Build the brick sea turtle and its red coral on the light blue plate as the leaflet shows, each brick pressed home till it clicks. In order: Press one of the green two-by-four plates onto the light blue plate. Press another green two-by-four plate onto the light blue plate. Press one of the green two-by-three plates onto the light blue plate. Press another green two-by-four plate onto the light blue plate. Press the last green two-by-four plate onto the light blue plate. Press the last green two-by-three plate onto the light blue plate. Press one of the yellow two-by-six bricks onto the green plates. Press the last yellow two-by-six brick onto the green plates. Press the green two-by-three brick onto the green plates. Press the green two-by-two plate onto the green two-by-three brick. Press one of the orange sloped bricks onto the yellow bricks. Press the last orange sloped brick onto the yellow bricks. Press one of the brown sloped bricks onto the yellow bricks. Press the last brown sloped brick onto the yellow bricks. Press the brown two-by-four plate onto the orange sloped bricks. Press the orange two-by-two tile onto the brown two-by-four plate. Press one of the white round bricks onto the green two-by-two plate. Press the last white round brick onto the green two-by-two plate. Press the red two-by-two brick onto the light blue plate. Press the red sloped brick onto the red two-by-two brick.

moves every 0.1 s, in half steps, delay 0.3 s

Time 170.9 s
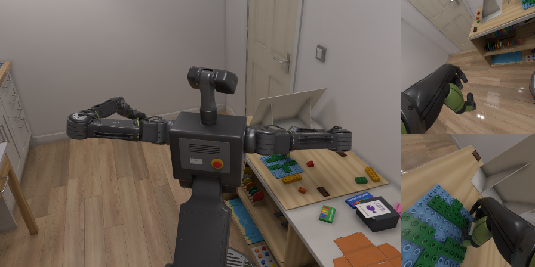C532 R600767623519598506471500596026t519518610i516575609m506543574r490540566l479539560e631691534 L413721623500600501438501422018t517476606i517430608m507456574r490460566l479461559e372660535

R502492501i500499500
hold
hold
B499499500
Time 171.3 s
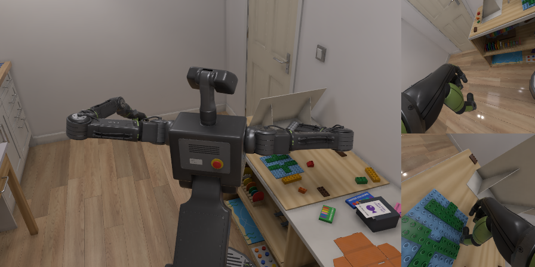C532 R600762622519598506471500596018t517524607i517570608m506543574r490540566l479539560e631689533 L413721623500600501438501422018t517476606i517430608m507456574r490460566l479461559e372660535

B492495500
B479487501
B466479502
B459475502
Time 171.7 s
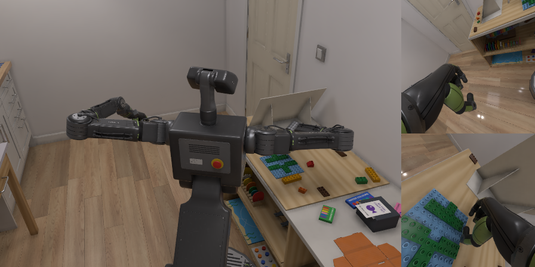C532 R600762622519598505471501596017t517525607i517570608m506543574r490540566l479539560e631690532 L413721622500600501438501422018t517476606i517430608m507456574r490460566l479461559e372660533

B461476502
B470481501
B485490501
hold
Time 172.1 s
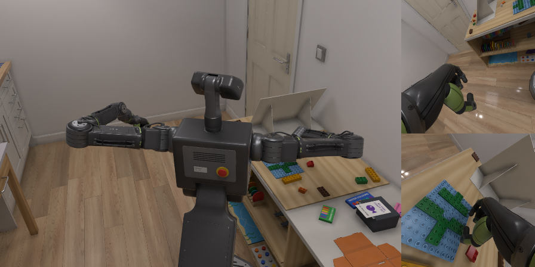C532 R606761603519598506471500596017t517525607i517570608m506543574r490540566l479539560e637689514 L418720602500600502438501421018t517476606i517430608m507456574r490460566l479461559e378660514

R495502515
hold
hold
hold
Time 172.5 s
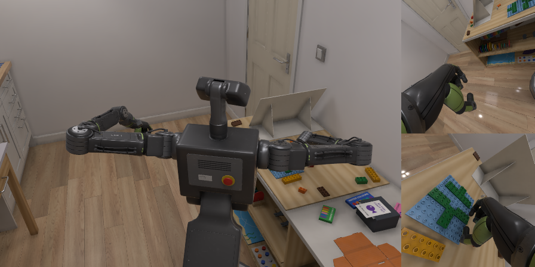C532 R606762601519598505470500596017t517525607i517570608m506543574r490540566l479539560e638690512 L419721600500600501439501421018t517476606i517430608m507456574r490460566l479461559e379661512

hold
hold
hold
hold
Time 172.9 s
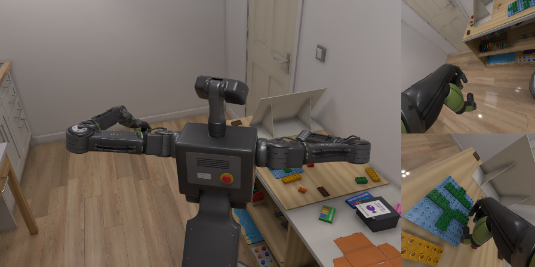C532 R607762600519598506471500596017t517525607i517570608m506543574r490540566l479539560e638689511 L419721599500600502438501421018t517476606i517430608m507456574r490460566l479461559e379660511

Rt500499502i499502503
Rt501492510i498511512
Rt503479517i498524517
Rt499469515i499531512
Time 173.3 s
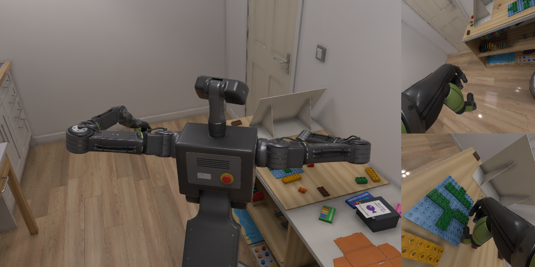C532 R606762600519598506471500596017t517524607i517570608m506543574r490540566l479539560e638689511 L419721599500600501439501421018t517476606i517430608m507456574r490460566l479461559e379660511

Rt498473507i500521505
Rt497483500i501511499
Rt498493498i501504499
Rt499497499
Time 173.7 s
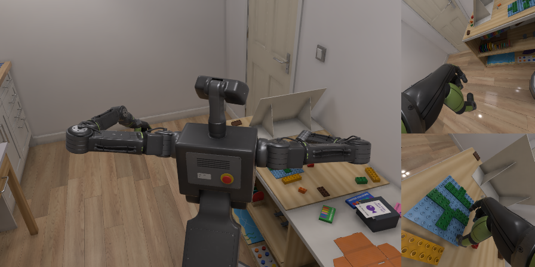C532 R606762600519598506471500596063t517495625i515602625m506543574r490540566l479539560e638689511 L419721599500600501439501421018t517476606i517430608m507456574r490460566l479461559e379660511

hold
Rt500503501i500498501
R525494494499510502500t500516502i500488502
R558486486499522504500t500516501
R590486478499538508500i499486500
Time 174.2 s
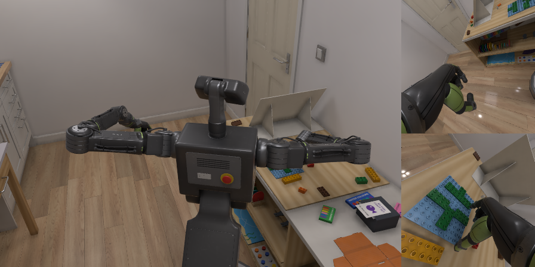C532 R606762600519598506471500596072t515488623i515606624m506543574r490540566l479539560e638689511 L419721599500600501439501421018t517476606i517430608m507456574r490460566l479461559e379660511

R609492472500550513500t499508499i499489499
R621498470499560515500t500513500i500489500
R622498470501568515500t499508500i500488500
R621500470504572514500t500506500i500494500
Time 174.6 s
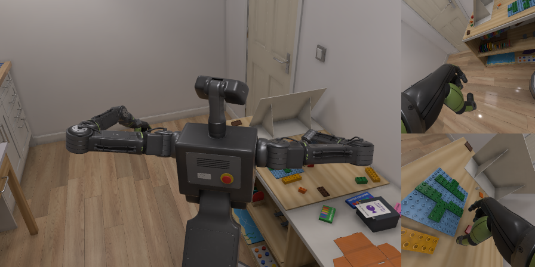C532 R620760597515599502491500600048t516504624i515590625m506543574r490540566l479539560e639687502 L419721599500600501438501421018t517476606i517430608m507456574r490460566l479461559e379660511

R619498469506572513500t500503500i500495500
R616498470508572513500
R612498469509572511500t500498500i500499500
R613500467511574510500t501507499i501491499m500500499r500500499l500500499
